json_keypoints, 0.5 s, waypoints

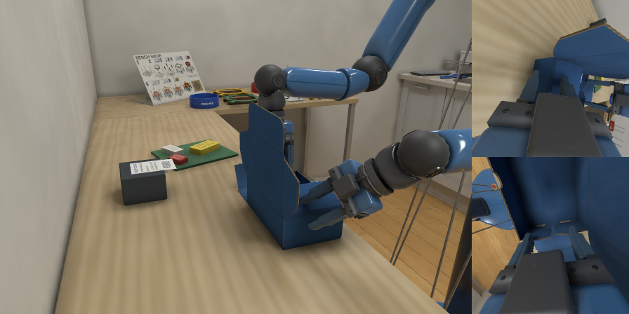R 580 -97 81, -2 14 -99, 100 3 -1, 73. L 594 131 86, 58 -50 -65, 3 -78 63, 44. Base. Camera 910 672 432, -27 -90 -35, -96 29 -1
{"right": {"points": [581.9, -113.2, 199.7, 533.5, -97.8, 81.5, 626.5, -95.5, 80.3]}, "left": {"points": [524.8, 190.7, 163.8, 595.0, 105.8, 106.4, 593.3, 155.9, 66.3]}, "base": [0.0, 0.0, 0.000]}

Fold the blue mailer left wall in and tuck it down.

{"right": {"points": [583.5, -114.2, 187.6, 532.8, -98.9, 70.2, 626.3, -96.2, 67.5]}, "left": {"points": [530.1, 162.9, 163.5, 600.8, 86.3, 95.9, 599.3, 141.4, 62.6]}, "base": [0.0, -0.1, 0.000]}
